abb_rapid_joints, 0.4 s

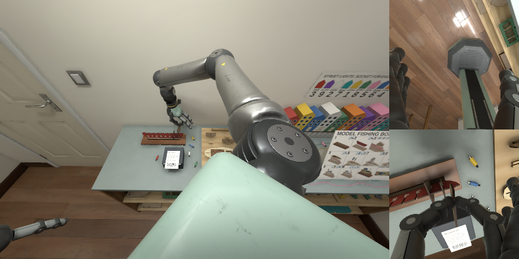R joints 98 48 -121 74 -76 12 -92, 540 -443 163, -15 -7 -99, -88 -45 17, 0, tips 0 -8 144, 23 78 145, 0 6 145, -23 79 145. L joints 125 45 -123 127 -71 16 -103, 433 222 303, 0 0 -100, 0 -100 0, 126, tips 0 76 145, 23 -74 147, 0 -74 147, -23 -74 147. Torso joints 840. Base. Head -51 49. Camera 105 -61 764, 41 -51 -75, -78 -63 0
T_ROB_R: MoveAbsJ [97.6,48.0,-121.1,74.3,-76.5,11.5,-92.0], vmax, fine, tool0;
T_ROB_R: g_MoveTo 0.0;
T_ROB_R: Set_thumb [0.0,-7.7,143.6];
T_ROB_R: Set_index [23.0,77.8,145.2];
T_ROB_R: Set_middle [0.0,6.4,145.3];
T_ROB_R: Set_ring [-23.0,78.9,144.7];
T_ROB_L: MoveAbsJ [125.4,45.2,-122.5,126.8,-70.7,15.6,-102.7], vmax, fine, tool0;
T_ROB_L: g_MoveTo 126.1;
T_ROB_L: Set_thumb [0.0,75.7,144.9];
T_ROB_L: Set_index [23.0,-74.0,146.6];
T_ROB_L: Set_middle [0.0,-74.0,146.6];
T_ROB_L: Set_ring [-23.0,-74.0,146.6];
Set_torso [840.0];
Set_base [0.0,0.0,0.0];
Set_head [-50.9,48.7];

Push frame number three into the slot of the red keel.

T_ROB_R: MoveAbsJ [95.1,36.0,-123.5,62.5,-73.6,15.4,-100.0], vmax, fine, tool0;
T_ROB_R: Set_thumb [0.0,11.6,133.2];
T_ROB_R: Set_index [23.0,77.4,145.3];
T_ROB_R: Set_middle [0.0,-23.3,126.2];
T_ROB_R: Set_ring [-23.0,78.6,144.8];
T_ROB_L: MoveAbsJ [125.4,45.3,-122.5,127.0,-70.7,15.5,-102.6], vmax, fine, tool0;
Set_head [-50.8,48.7];
